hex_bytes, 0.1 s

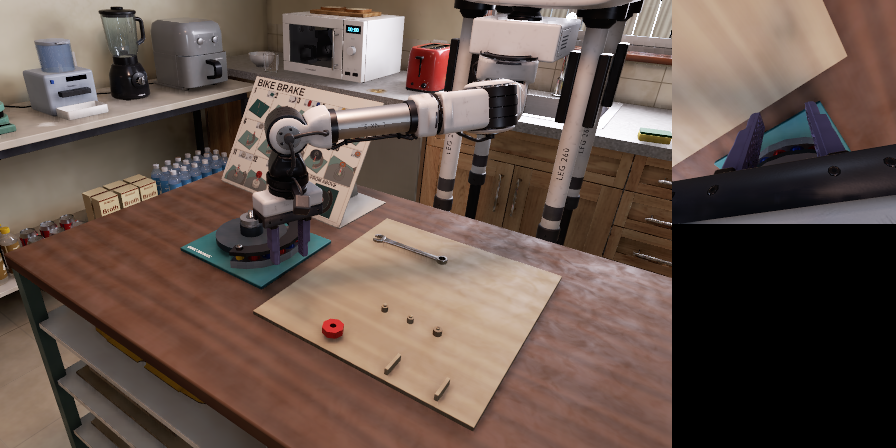R -72 455 754, 0 100 0, -84 0 -54, 45. Base. Camera 536, 1 46 89, 100 -2 0

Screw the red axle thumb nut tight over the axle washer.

94884E84C8047FF643969800800800
